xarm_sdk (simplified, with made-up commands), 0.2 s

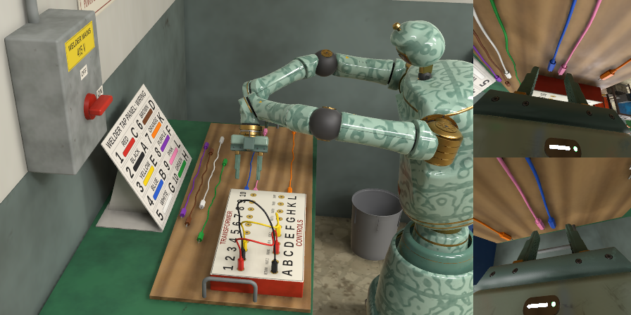R 650 -183 61, 0 -57 -82, 100 -1 0, 52. L 646 187 61, -1 51 -86, -100 -2 0, 52. Base. Camera 493 1772 993, 10 -87 -48, -99 -12 1
right.set_servo_cartesian([650.3, -183.5, 61.4, 179.9, 34.9, 89.5])
right.set_gripper_position(399)
left.set_servo_cartesian([646.5, 187.3, 61.3, -179.8, 30.4, -88.7])
left.set_gripper_position(399)
base.move(0.0, 0.0, 0.0)

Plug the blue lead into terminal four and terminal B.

right.set_servo_cartesian([649.9, -186.5, 59.4, 180.5, 36.7, 89.9])
left.set_servo_cartesian([648.4, 190.5, 58.4, -179.8, 31.8, -89.4])
base.move(0.0, -0.2, 0.0)
